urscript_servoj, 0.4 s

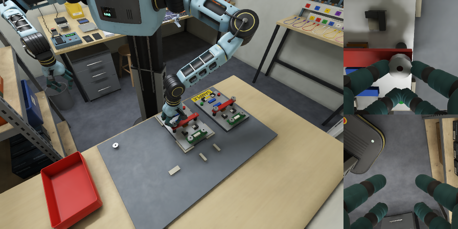R joints 64 72 -89 131 71 -82 113, 324 -257 192, -7 -6 -100, 61 -79 0, 31, tips 19 -23 131, 19 24 131, -19 24 131, -19 -23 131. L joints 50 74 -92 119 -117 61 12, 315 284 92, -5 -5 -100, 77 -64 0, 18, tips 18 16 130, 19 -18 131, -19 -4 131, -19 6 130. Torso joints 867. Base. Camera 810 428 716, -64 -19 -75, -27 96 -1
servoj([1.1241, 1.2604, -1.5541, 2.2788, 1.2309, -1.4371, 1.9686]) # right
rq_move(185) # right
set_thumb([0.019, -0.023, 0.131]) # right
set_index([0.019, 0.024, 0.131]) # right
set_middle([-0.019, 0.024, 0.131]) # right
set_ring([-0.019, -0.023, 0.131]) # right
servoj([0.8804, 1.2873, -1.6058, 2.0773, -2.0467, 1.0664, 0.2092]) # left
rq_move(214) # left
set_thumb([0.018, 0.016, 0.130]) # left
set_index([0.019, -0.018, 0.131]) # left
set_middle([-0.019, -0.004, 0.131]) # left
set_ring([-0.019, 0.006, 0.130]) # left
set_torso([0.867])
set_base([0.000, 0.000, 0.0000])

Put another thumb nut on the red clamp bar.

servoj([1.1240, 1.2609, -1.5542, 2.2798, 1.2305, -1.4371, 1.9692]) # right
rq_move(184) # right
set_thumb([0.019, -0.024, 0.131]) # right
set_index([0.019, 0.023, 0.131]) # right
set_middle([-0.019, 0.023, 0.131]) # right
servoj([0.8733, 1.2789, -1.6090, 2.0664, -2.0548, 1.0577, 0.2113]) # left
rq_move(247) # left
set_thumb([0.018, 0.002, 0.124]) # left
set_index([0.019, 0.006, 0.120]) # left
set_middle([-0.019, 0.018, 0.117]) # left
set_ring([-0.019, -0.016, 0.118]) # left
set_base([0.000, 0.000, 0.0001])
